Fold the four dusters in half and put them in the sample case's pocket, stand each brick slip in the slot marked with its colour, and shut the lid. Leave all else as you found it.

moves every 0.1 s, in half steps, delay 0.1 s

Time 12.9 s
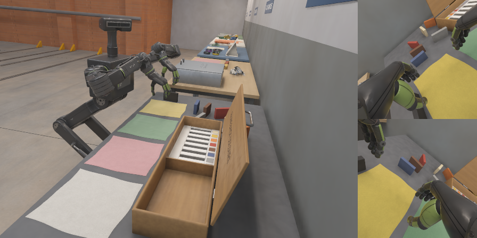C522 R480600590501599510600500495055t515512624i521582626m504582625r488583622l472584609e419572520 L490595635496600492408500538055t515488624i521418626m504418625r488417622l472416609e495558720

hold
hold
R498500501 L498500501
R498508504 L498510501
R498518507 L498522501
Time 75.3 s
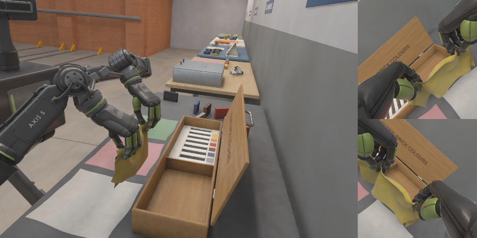C522 R470578398506599509600494503000t516543623i522555626m505554624r487550622l472552609e402576345 L477579433501599490410505544000t516455622i522442626m504445624r488448622l472446609e461551523

hold
hold
hold
R506492498 L507494499500500497500
R516488494499500498500 L517490498499500496500
R528482492499500496500 L529486496498500494500e498490501
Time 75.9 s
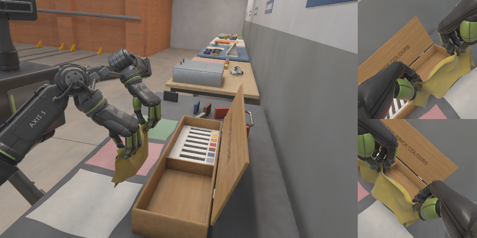C522 R471577398506599509600494503000t516543623i522555626m505554624r487550622l472552609e402576346 L478578433502599490410506544000t516455622i522442626m504445624r488448622l472446609e461550523

R535480491499502493500 L536482496498500494500e499490498
R539480490499502490500 L543482495496500493500
R543486489501502492500 L544486493495500491500
R546490486501500492500 L546492492495500491500
R548496488499500490500 L547498491497500490500
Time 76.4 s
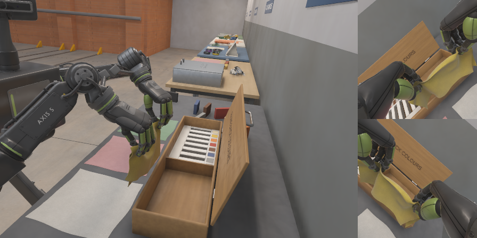C522 R480573395511599509599488502000t516543623i522555626m505554624r487550622l472552609e405574348 L488575431507599487411512544000t516455622i522442626m504445624r488448622l472446609e461550523

R548500488498500489500 L547502491497500490500
R546500489501500489500 L547502491495500491500
R546502489501500489500 L549502492495500491500
R546502489499500490500 L549504492495500491500
R546504489499500490500 L547504491495498491500
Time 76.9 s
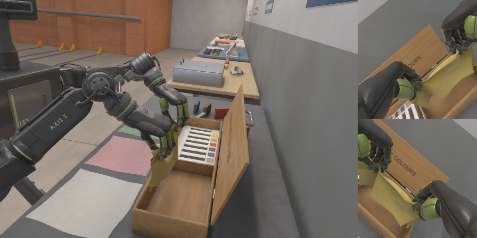C522 R494573392520598509598480502000t516543623i522555626m505554624r487550622l472552609e408574351 L502575428514598483412520544000t516455622i522442626m504445624r488448622l472446609e462553520

R546504489499502490500 L546506489497498490500
R546506489499502490500 L545508491497500490500e502508490
R545508491499500490500 L545510491495500491500
R543514489501500492500 L544512493495500491500
R542518490501500492500 L543518492496500493500
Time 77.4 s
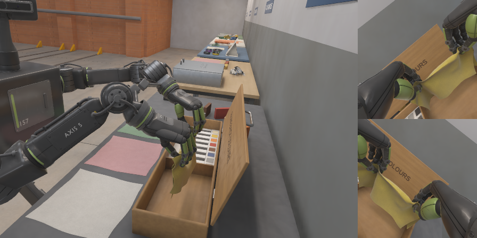C522 R508574389528596509596472502000t516543623i522555626m505554624r487550622l472552609e411575356 L516578425522595480414529542000t516455622i522442626m504445624r488448622l472446609e463555517

R542522490499500490500 L543522492496500493500
R542524490499500490500 L543524492496500493500
R541528489501500492500 L543526492496500493500
R539528490501500492500 L540526492498500491500
R535528491501500492500 L536526493496498493500
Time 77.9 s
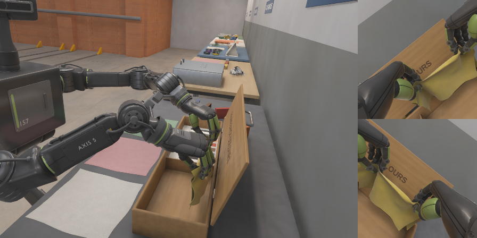C522 R520581386535593509594465502000t516543623i522555626m505554624r487550622l472552609e414577360 L528584422528593477416535542000t516455622i522442626m504445624r488448622l472446609e463561513

R529524494499502493500 L532524494496498493500
R520518496 L522518495498500494500
R514512498499500496500 L514512498
R507504499
L500498500499500498500
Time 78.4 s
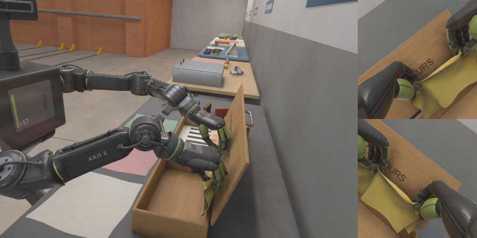C522 R529587385540591509592460502000t516543623i522555626m505554624r487550622l472552609e416579365 L537590421532591475418540541000t516455622i522442626m504445624r488448622l472446609e464565509

L497498500t500492497i499509497
hold
Lt499497499i499506498m500499501
hold
Lt499499500i499505498
L497496500
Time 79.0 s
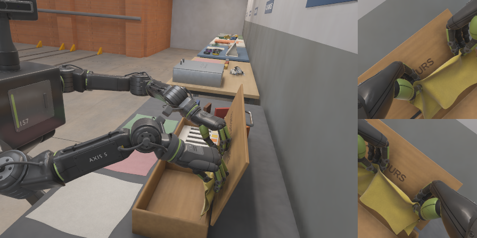C522 R529587384540591509591460502000t516543623i522555626m505554624r487550622l472552609e416579365 L537590420533591474418541540000t516455622i522442626m504445624r488448622l472446609e464565510

Le502494499
Lt500497499
hold
L497498500i500505499
hold
R497500500 L497500500
R496506501 L497504500r500501500l500501500
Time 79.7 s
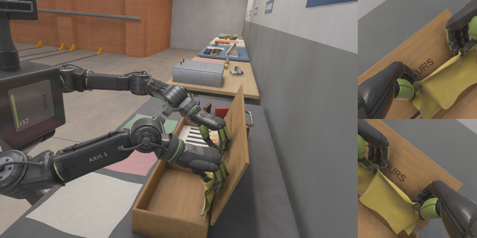C522 R529587384540591509591460502000t516543623i522555626m505554624r487550622l472552609e416579365 L536590420533591475418541540000t515456623i522443626m504445624r488448622l472446609e464564510

R497512503 L497508500
R495516504 L497514500
R494520502502500499500 L498518501
R491522502 L497522503t501494498i499506498m501500500
R490520503 L497522503t501493497
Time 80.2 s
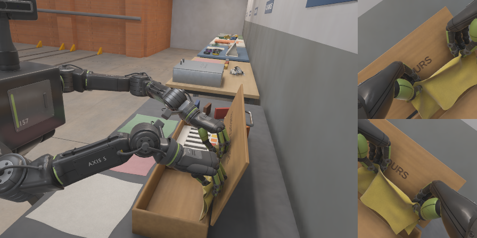C522 R528591385540591509591459502000t516543623i522555626m505554624r487550622l472552609e416582364 L536593420533591474418541540000t515457623i522443626m504446624r488449622l472447609e464566510

R488518505 L497522500t501491497i499507497m500501500
R484514503 L496520501t501489496i499508497
R478514505 L494520502t501487495i499509496
R475514505e484512482 L493518504m500501499
R475512505 L491516505
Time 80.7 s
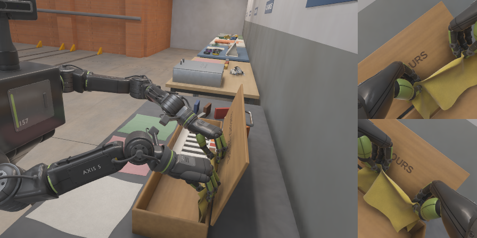C522 R524596386541591510591459501000t516543623i522555626m505554624r487550622l472552609e412587362 L535598420533591474418541540000t515456623i521443626m504446624r488449622l472447609e463569511

R481512503 L488516505m500502499
R490514503 L490516503
R498518501 L491514502t501490496i499509497
R504522499 L491514502t501495498i500507498m500501500
R507522499 L491514502t501497499i500506498m500500501
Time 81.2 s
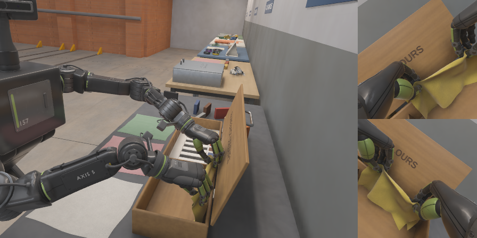C522 R521601387541591510591459501000t516543623i522555626m505554624r487550622l472552609e409590359 L533603421533591474418541540000t515455623i521442625m504445624r488449622l472447609e463572512

R506518498 L491514502
R500516500500500503500 L489510502500500503500e502498499
R491512502500500506500 L484508503502500506500
R485508505499500508500 L480504504504500507500m500500499
R483504504501500510500 L477504504505500509500
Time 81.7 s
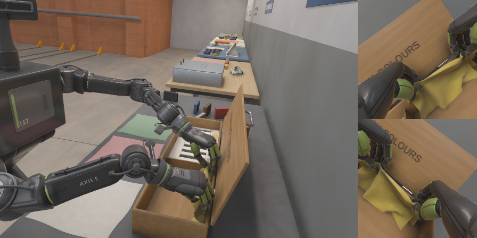C522 R522606386538592510592461502000t516543623i522555626m505554624r487550622l472552609e410592360 L530607421531592475417539540000t515456623i521443625m504445625r488449622l472447609e463573514

R483502504501500510500 L480502504506500510500
R484500503499500508500 L484500503505500509500
R489500502500500506500 L490498501502500506500
R493498501 L494498500
hold
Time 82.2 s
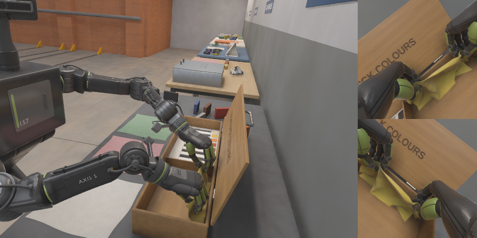C522 R518608387531595509595469502000t516543623i522555626m505554624r487550622l472552609e410591360 L526608422524595479415531542000t515456623i521443625m504445624r488449622l472447609e463571514

hold
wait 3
R500488500 L498492501499500498500
R500478500500500497500 L498486501497500497500
R503468500499500496500 L500480500499500496500
R504466499499500496500 L502478499498500494500
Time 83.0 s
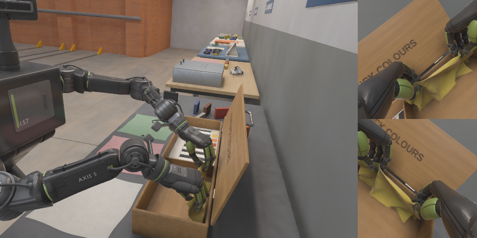C522 R519605387532594510595468502000t516543623i522555626m505554624r487550622l472552609e410590360 L526607422525594478415532542000t515456623i521443625m504445624r488449622l472447609e463571514

R506464498500500494500 L503476497498500494500
R505466496500500494500 L504478499498500494500
R506470498500500494500 L504480499498500494500
R506474498500500494500 L504482499
R506478498499500496500 L506484498497500497500
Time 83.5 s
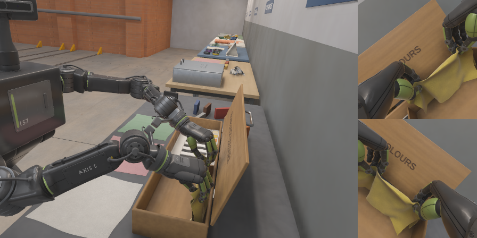C522 R521597386536593510593463502000t516543623i522555626m505554624r487550622l472552609e411587360 L528601422530593476417537541000t515456623i521443625m504445624r488449622l472447609e463570514

R507480496499500496500 L506486495496500495500
R507484496 L506488495
R507488496500500497500 L506490495499500496500
R506492498500500497500 L507490496
R505494496500500497500 L507494496
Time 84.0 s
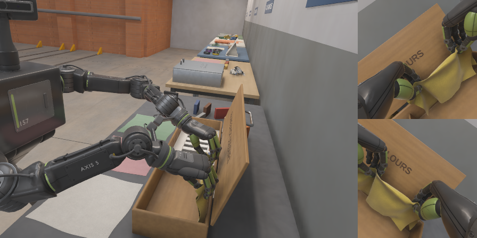C522 R523593385539592509592461502000t516543623i522555626m505554624r487550622l472552609e412585361 L530599420532591474418541540000t515456623i521443625m504445624r488449622l472447609e463570513

R506498495 L509496495
R508502493 L510498494
R509512495 L510500494
R508518493 L510504494
R502518496 L507506496
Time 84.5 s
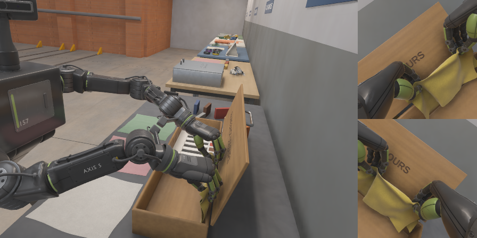C522 R526595383540591509592460502000t516543623i522555626m505554624r487550622l472552609e413585362 L534599418533591474418541540000t515456623i521443625m504445624r488449622l472447609e463570509

R497510497 L502506496
R490504501498500501500 L497506497t501494498i499506498
R486502502500500503500 L494508500500500503500t501493497i499507498m501500500
R479502503501500504500 L491506502501500504500t501491497i499508498m500501500
R474500504501500504500 L487504503502500506500t501490496i499509497e502492499
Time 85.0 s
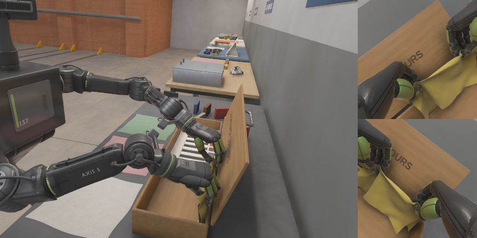C522 R524597383539592509592461502000t516543623i522555626m505554624r487550622l472552609e413586362 L533600418532591474418540540000t515456623i521443626m504445624r488449622l472447609e463570509

R470498508500500506500 L484502503504500505500t501489496e502488499
R469498510500500506500 L484500503504500505500t501494498i500506498m500501500
R472500508500500506500 L485500505502500506500t501496499i500505498m501500500
R475500508500500506500 L485498505502500506500
R475500508500500506500e494496490 L485500505502500506500
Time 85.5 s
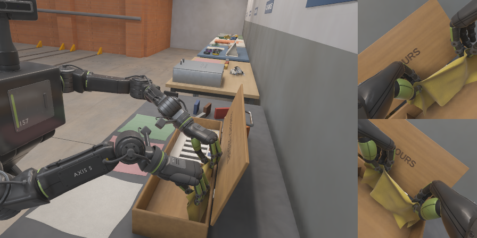C522 R517598385534594509594466501000t516543623i522555626m505554624r487550622l472552609e409588358 L530602419527593477416535541000t515456623i521443626m504445625r488449622l472447609e464569510

R477500507500500506500 L484500506502500506500
R478500508501500507500 L485500507502500506500
R477502510501500507500 L485500507502500506500
R478502508499500508500 L485500507502500506500
R480504507499500508500 L485500507504500507500
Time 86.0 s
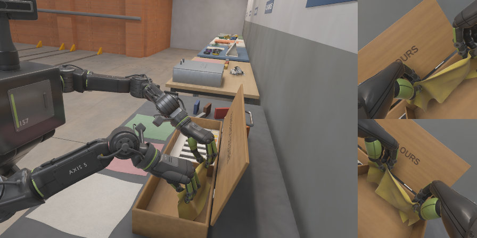C522 R511599387529595509596471501000t516543623i522555626m505554624r487550622l472552609e407588356 L526602420522595479414529542000t515456623i521443626m505445625r488449622l472447609e464568511

R481504509501500507500 L485500507504500507500
R484508509501500507500 L488498508502500506500
R485508510500500506500 L491498508502500506500
R488510510500498506500 L494498508504500505500
R491508508500498506500 L495500507503500503500
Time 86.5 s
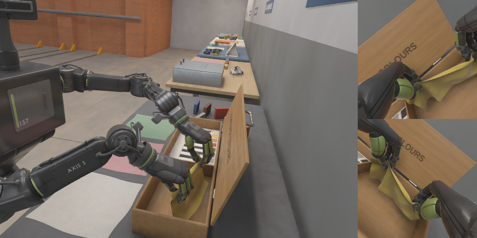C522 R507602389522597509597477501000t516543623i522555626m505554624r487550622l472552609e407589355 L523603422517597482412523543000t515456623i521443626m505445625r488449622l472447609e463567512

R494504505 L497500505501500502500
R497500503
hold
hold
R503498500
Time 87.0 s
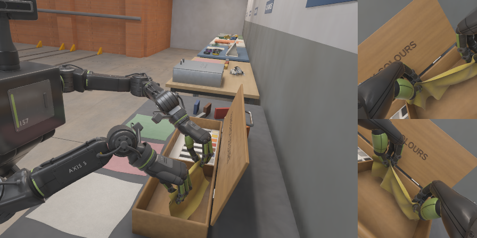C522 R506603390520597509598479502000t516543623i522555626m505554624r487550622l472552609e407589355 L523603423515597483412521543000t515456623i521443626m505445625r488449622l472447609e464567512

R507498499500502497500 L500498503499500498500
R511498498499502496500 L501500502497500497500
R514500498500500494500 L504500502497500497500
R517500498500500494500 L504500502498500494500
R520500499499500493500 L504500502498500494500
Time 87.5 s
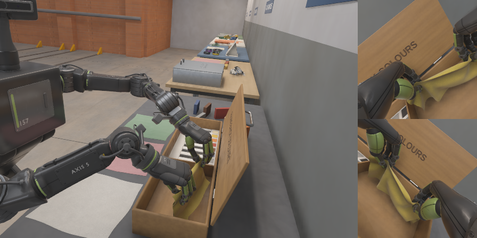C522 R510603390523597509597476501000t516543623i522555626m505554624r487550622l472552609e408589356 L524603423517597482413524542000t515456623i521443626m505445625r488449622l472447609e463567513

R523500499499500493500 L504502502498500494500
R524500498501500492500 L505502503496500493500
R524502498499500490500 L507502502495500491500
R523502499499500490500 L508500501495500491500
R520502499501500492500 L506500500496500493500
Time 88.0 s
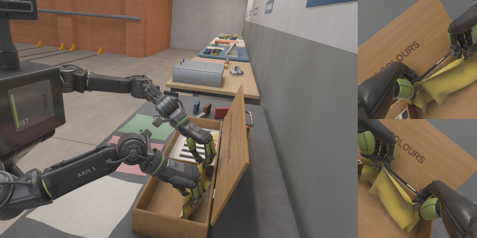C522 R517604389531595509595469502000t516543623i522555626m505554624r487550622l472552609e410590360 L527604423525594478415532541000t515456623i521443626m505445625r488449622l472447609e463570515

R511502498500500494500 L501502502
R497504500500500500500 L494504502500500500500
R484504503501500504500 L485504505503500503500
R477504504499500508500 L477504504504500507500
R474504504498500510500 L474504504506500510500
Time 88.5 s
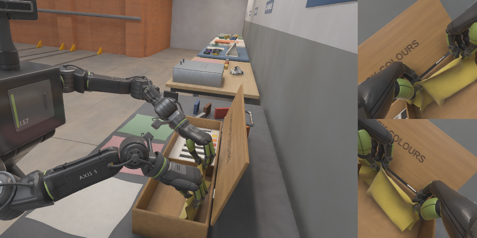C522 R517606389530595509595470501000t516543623i522555626m505554624r487550622l472552609e410591360 L525606424523595479414531542000t515456623i521443626m505445625r488449622l472447609e463571516

R475504505499500511500 L473504502506500510500
R477506504501500510500 L476506502503500510500
R478506505501500510500 L477508504503500510500
R478508505501500510500 L477508504505500509500
R480506504501500510500 L479508503505500509500e500492500
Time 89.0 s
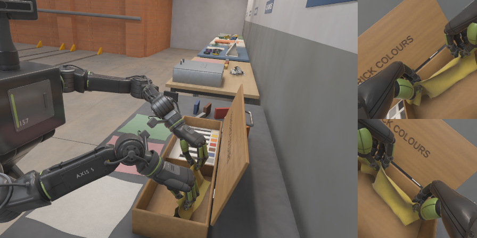C522 R511608390521597509598478501000t516543623i522555626m505554624r487550622l472552609e409591359 L519608425515597483412521543000t515456623i521443626m505445625r488449622l472447609e463570516

R483506502499500508500e500496497 L483506502504500507500
R489504502500500506500e502494499 L487502500502500506500
R491500502501500504500e503492500 L490500501
R493500501500500503500 L493500501501500502500
hold
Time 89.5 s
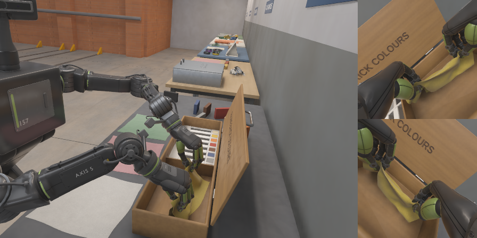C522 R508610391515598509599484501000t516543623i522555626m505554624r487550622l472552609e408590358 L515610425510598485411516543000t515456623i521443626m505445625r488449622l472447609e463569516

hold
L500498500
R500498500
hold
hold
R494498502501500502500 L493500501501500502500
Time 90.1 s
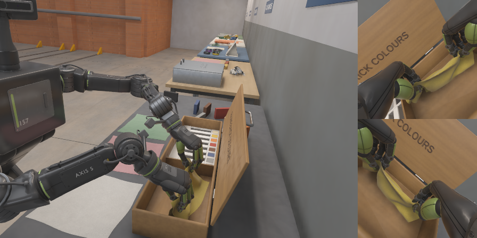C522 R508610390515598509599484501000t516543623i522555626m505554624r487550622l472552609e408590358 L515610425510598486411515543000t515456623i521443626m505445625r488449622l472447609e463569516

R491500502500500503500 L489502502
R489504502500500506500 L486504502501502504500
R484506503500500506500 L484506503502500506500
R483506504501500507500 L483508504504500507500
R483508504499498508500 L479508503504500507500
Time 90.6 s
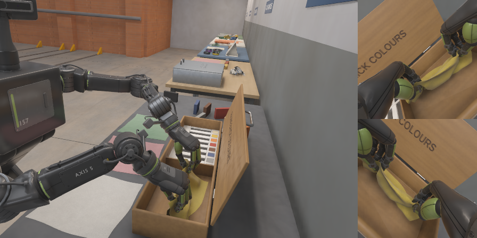C522 R506611391512599509599488501000t516543623i522555626m505554624r487550622l472552609e408590357 L513611426507599487411512543000t515456623i521443626m505445625r488449622l472447609e463569516

R483508504499498508500 L481510503504500507500
R483508504499500508500 L481510503502500509500
R483510504501500510500 L481512503502500509500
R483510504501500510500 L481510503504500507500
R484512506499500508500 L481512503504500507500
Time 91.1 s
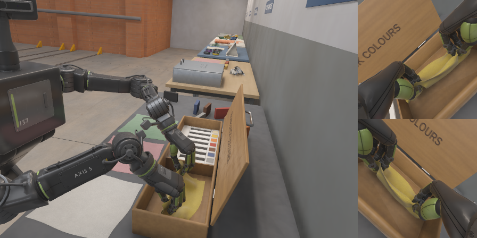C522 R501614392504600509600496502000t516543623i522555626m505554624r487550622l472552609e408590357 L508615427500599490410505544000t515456623i521443626m505445625r488449622l472447609e463570516

R484512506499500508500 L481514503505502509500
R483514504501500510500 L484514503505500509500
R484514503501500510500 L485514505504500507500
R487514503499500508500 L487512503504500507500
R488510505500500506500 L487510503504500507500
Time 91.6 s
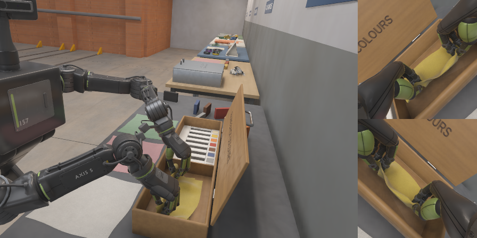C522 R497618393495600509600504502000t516543623i522555626m505554624r487550622l472552609e408591357 L503619427493600494410496544000t515456623i521443626m505445625r488449622l472447609e463571515

R490508503500500506500 L490508501502500506500
R490504501501500504500 L493506501
L496502501501500502500
R497498500
hold
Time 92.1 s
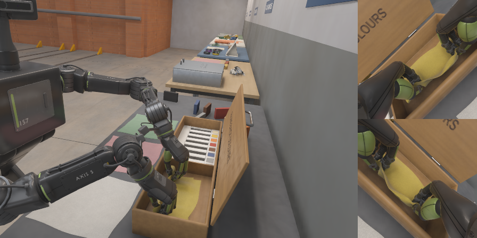C522 R495620393491599509600509502000t516543623i522555626m505554624r487550622l472552609e407592358 L501621428488599496411491544000t515456623i521443626m505445625r488449622l472447609e463572515

R498498501
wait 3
R500496500 L500494500
R503494500498500501500t500505498i499494498m499500500r500504500l500504500 L503492500499500498500t500501500i500503499m499499500r500497500l500497500
Rt500496501i499501499m499504501r500508500l500509500 Lt500507501i500499500m499496501r500493500l500495500
Rt499489502i499506500m500507501r500510500l500512500 L500496500t500511501i500497500m500494501r500490500l500492500
